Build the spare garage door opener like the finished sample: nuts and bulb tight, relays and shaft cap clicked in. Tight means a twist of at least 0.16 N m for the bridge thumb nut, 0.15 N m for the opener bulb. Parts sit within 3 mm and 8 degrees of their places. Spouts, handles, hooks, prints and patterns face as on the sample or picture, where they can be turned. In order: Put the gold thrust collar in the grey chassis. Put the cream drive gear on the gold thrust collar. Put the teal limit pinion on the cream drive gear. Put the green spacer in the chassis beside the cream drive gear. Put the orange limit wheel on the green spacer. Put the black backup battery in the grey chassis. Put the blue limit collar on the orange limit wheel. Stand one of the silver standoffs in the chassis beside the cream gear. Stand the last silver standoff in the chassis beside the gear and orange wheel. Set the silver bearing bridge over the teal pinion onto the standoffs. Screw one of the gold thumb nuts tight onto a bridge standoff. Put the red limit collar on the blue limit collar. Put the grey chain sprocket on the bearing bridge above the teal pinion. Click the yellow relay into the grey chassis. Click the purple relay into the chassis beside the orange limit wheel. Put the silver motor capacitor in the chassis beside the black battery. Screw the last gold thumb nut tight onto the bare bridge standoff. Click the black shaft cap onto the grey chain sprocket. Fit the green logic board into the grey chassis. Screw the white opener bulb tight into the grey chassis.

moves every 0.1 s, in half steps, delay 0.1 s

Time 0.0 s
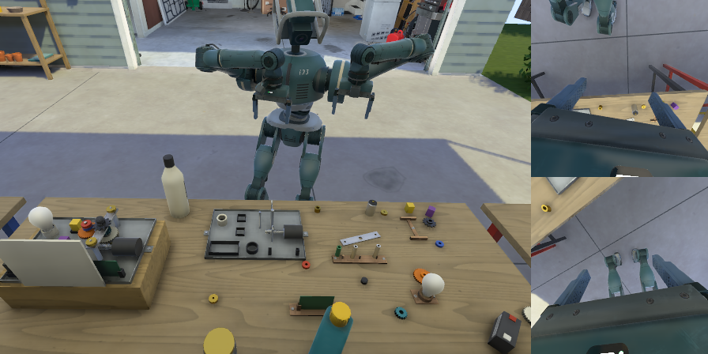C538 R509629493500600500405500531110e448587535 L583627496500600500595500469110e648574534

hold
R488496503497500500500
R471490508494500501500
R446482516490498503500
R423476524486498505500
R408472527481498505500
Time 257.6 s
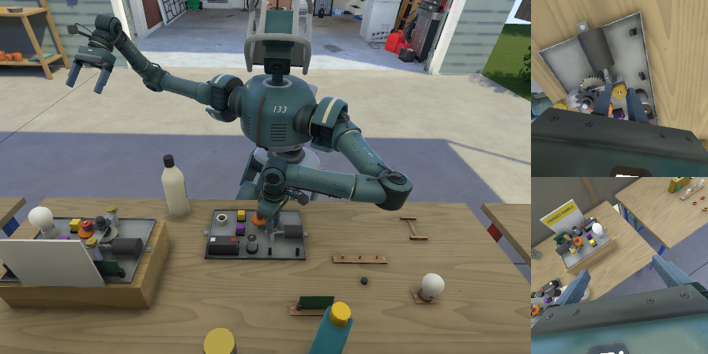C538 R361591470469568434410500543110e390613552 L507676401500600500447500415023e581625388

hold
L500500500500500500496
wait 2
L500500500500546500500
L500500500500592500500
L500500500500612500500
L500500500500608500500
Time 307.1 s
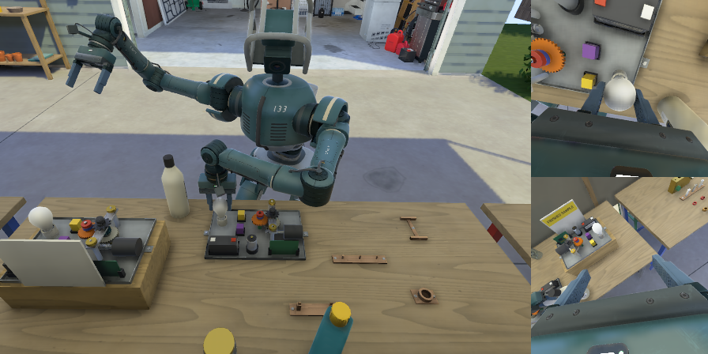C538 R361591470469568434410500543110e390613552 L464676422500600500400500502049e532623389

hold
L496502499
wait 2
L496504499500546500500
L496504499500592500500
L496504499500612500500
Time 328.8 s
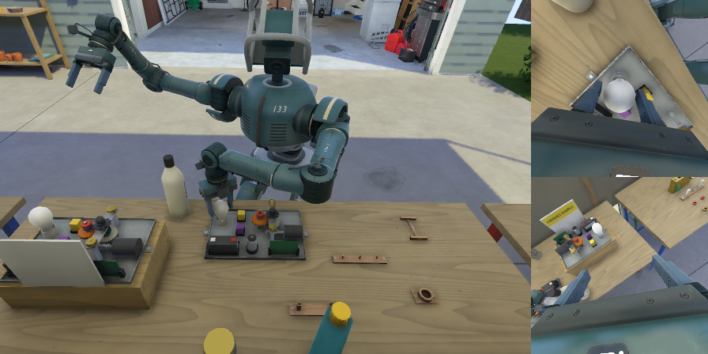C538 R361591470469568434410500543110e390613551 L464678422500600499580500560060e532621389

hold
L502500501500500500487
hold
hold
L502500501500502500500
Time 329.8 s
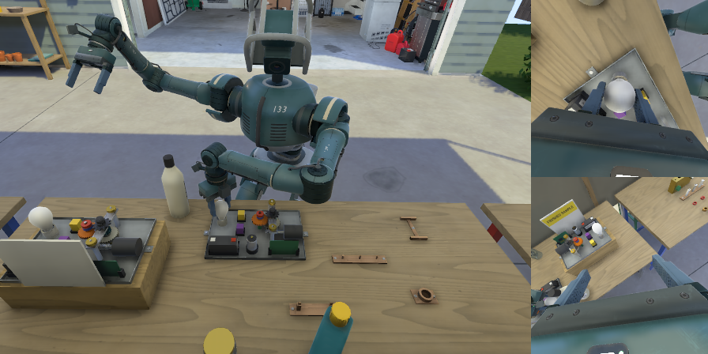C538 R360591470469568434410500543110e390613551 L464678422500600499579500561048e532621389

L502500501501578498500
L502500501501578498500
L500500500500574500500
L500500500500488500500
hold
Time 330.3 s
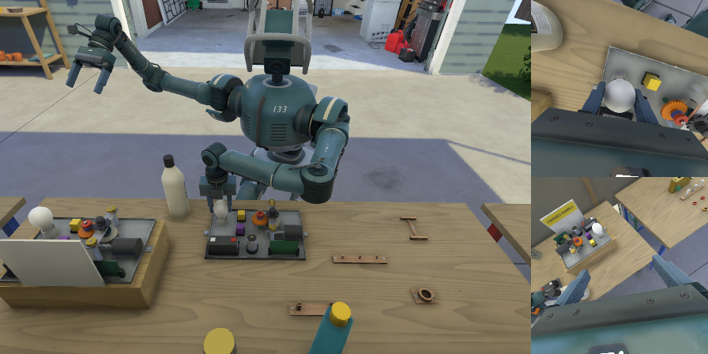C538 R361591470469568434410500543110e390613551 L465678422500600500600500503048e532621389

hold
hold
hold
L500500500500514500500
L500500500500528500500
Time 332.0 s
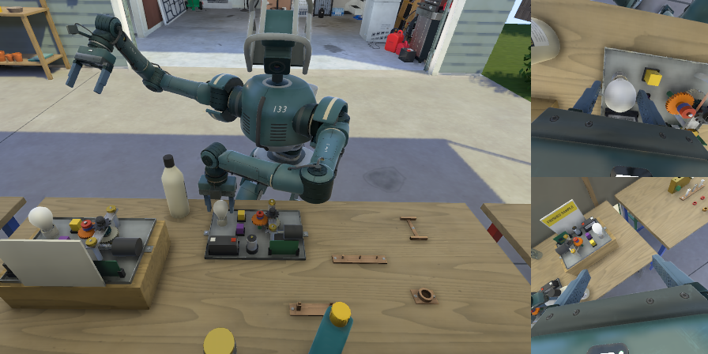C538 R361591470469568434410500543110e390613551 L464678422501600500599499490064e532621389

L502462501
L500438500
L500420500
L500408500
L502404501
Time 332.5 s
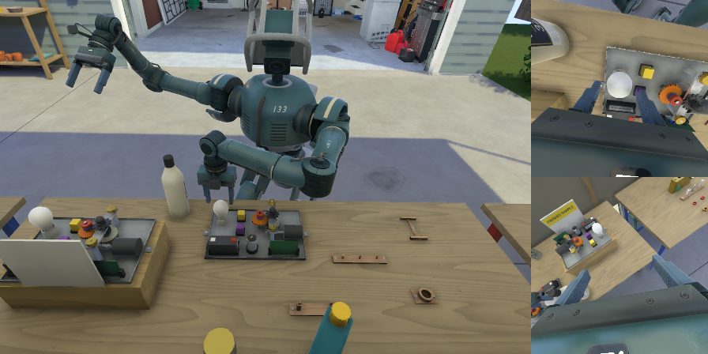C538 R361591470469568434410500543110e390613551 L465668422501600500599499490064e532614389

L508402503
L515406507500500500526e512438507
L531420512e526434505
L544438519e536436506
L544460519e532454505
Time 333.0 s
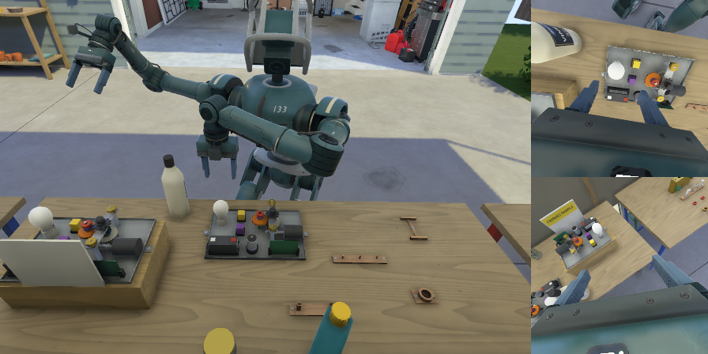C538 R360591470469568434410500543110e390613551 L468641423500600500599500490075e534599391

L534480514
L519492508
L506498502
hold
hold
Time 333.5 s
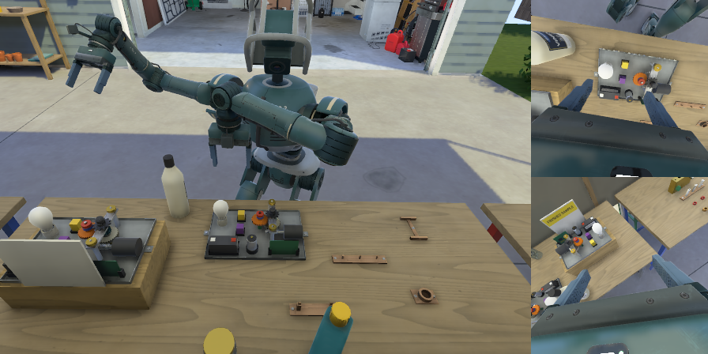C538 R361591470469568434410500543110e390613551 L475635426500600500599500490090e540593391

hold
hold
hold
hold
hold
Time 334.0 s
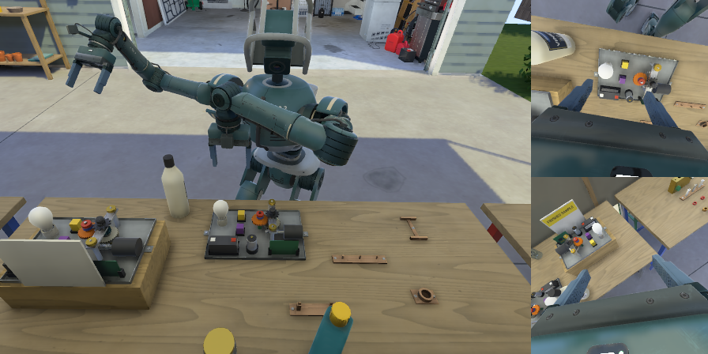C538 R361591470469568434410500543110e390613551 L475635426500600500599500490090e540593391

hold
hold
hold
hold
hold
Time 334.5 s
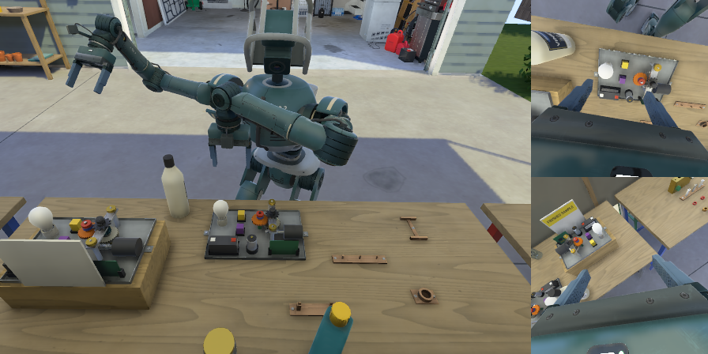C538 R361591470469568434410500543110e390613551 L475635426500600500599500490090e540593391

done
